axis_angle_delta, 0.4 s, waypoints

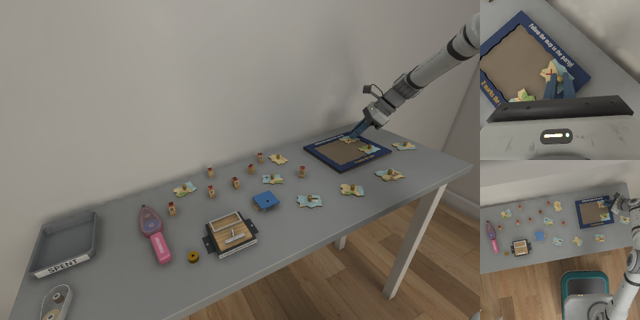R 753 -67 31, 31 52 -80, 86 -52 0, 10. Camera 84 527 465, 83 -19 -53, -28 -96 -9

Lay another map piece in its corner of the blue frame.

position: 0.0 0.0 0.0; rotation: -0.16 0.14 -0.98 0.1; gripper: 2.3
